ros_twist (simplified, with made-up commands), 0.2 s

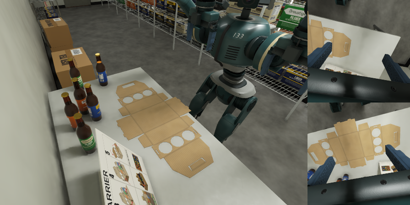R 349 43 1234, 0 0 -100, 0 100 0, 110. L 294 369 1215, 0 0 -100, 0 100 0, 110. Base. Camera 868 552 1507, -39 -65 -65, -86 51 1

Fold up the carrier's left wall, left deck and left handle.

right_twist: {linear: {x: 0.000, y: 0.000, z: 0.000}, angular: {x: 0.00, y: 0.00, z: 0.00}}
right_gripper: {position: 0.110}
left_twist: {linear: {x: 0.000, y: 0.000, z: 0.000}, angular: {x: 0.00, y: 0.00, z: 0.00}}
left_gripper: {position: 0.110}
cmd_vel: {linear: {x: 0.021, y: 0.095}, angular: {z: 0.01}}
